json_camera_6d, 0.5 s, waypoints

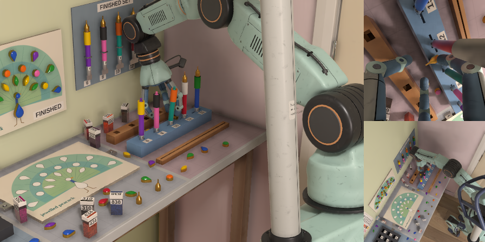R -43 -27 1707, 28 91 30, -7 33 -94, 50, tips 0 -33 147, 29 17 147, -28 16 147. Camera 733, 2 -91 -41
{"arm": {"position": [-0.043, -0.027, 1.707], "rotation": [0.957, -0.245, -0.155, -0.068, 0.327, -0.942], "gripper": 0.050, "thumb": [0.000, -0.033, 0.147], "index": [0.029, 0.017, 0.147], "middle": [-0.028, 0.016, 0.147]}}

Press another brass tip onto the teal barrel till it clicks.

{"arm": {"position": [-0.037, -0.022, 1.705], "rotation": [0.957, -0.245, -0.155, -0.068, 0.328, -0.942], "gripper": 0.050, "thumb": [0.000, -0.033, 0.147], "index": [0.029, 0.017, 0.147], "middle": [-0.028, 0.016, 0.146]}}
